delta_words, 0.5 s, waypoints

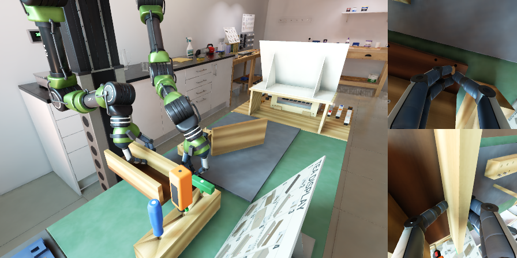R -171 417 591, 46 88 13, 56 -40 73, 13, tips 0 -16 146, 12 13 146, -12 15 147. L -4 470 572, -8 100 6, 86 9 -49, 0, tips 0 8 145, 12 -9 147, -12 -3 145. Base. Camera 534, -1 46 89, 100 1 0

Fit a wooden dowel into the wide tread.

R away 1 tipaway 0 close 13t500506498i500495498m500493498 L right 3 down 3 near 3 tipnear 1t500496498i500507497m500500500 B500500500
